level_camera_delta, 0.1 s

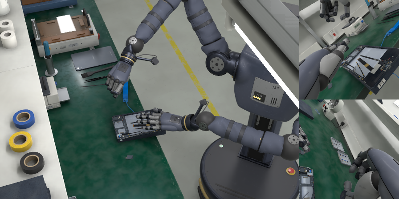R -139 1242 1253, -33 89 -32, -22 -40 -89, 9, tips 17 30 106, 18 64 108, 6 43 74, -10 40 66, -21 39 60. L 35 1349 1175, -40 90 18, 87 44 -22, 29, tips 56 -104 74, 27 -141 100, 5 -153 102, -17 -145 97, -39 -121 88. Camera 2207, 0 71 71, 100 1 0

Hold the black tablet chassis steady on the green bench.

R499520500512486498501t500500499i500500500m500501500r500500500l500500500 L480535522491510495499i500498497r500500500l500498497
